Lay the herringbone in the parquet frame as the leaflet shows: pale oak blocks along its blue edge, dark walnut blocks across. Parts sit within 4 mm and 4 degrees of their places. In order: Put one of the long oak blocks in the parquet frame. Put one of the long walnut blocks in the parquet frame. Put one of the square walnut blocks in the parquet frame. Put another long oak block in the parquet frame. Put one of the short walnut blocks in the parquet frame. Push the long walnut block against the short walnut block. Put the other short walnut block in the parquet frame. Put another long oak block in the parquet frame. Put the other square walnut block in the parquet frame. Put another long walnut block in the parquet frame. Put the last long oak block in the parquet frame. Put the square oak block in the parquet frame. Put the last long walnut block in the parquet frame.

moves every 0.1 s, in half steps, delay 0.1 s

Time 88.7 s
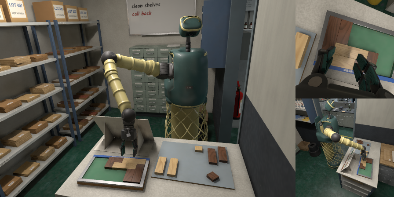C521 R468683506494597475402500522064e432556611

R626498482488502503500
R626498480488504503500
R628498480488504501500
R628500482488504501500
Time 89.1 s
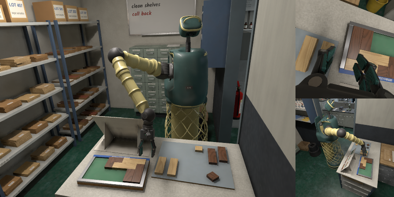C521 R496683502491594466403500525064e447549597

R624506484488502503500
R620514481490502503500
R602532484492502501500
R577548488
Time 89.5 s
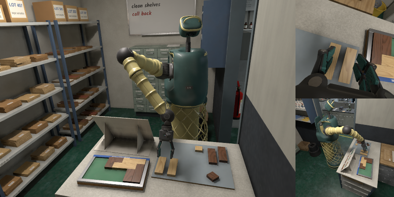C521 R522685498488591459404500527064e464548582

R541548495498500500500
R512538499
R500520502
hold
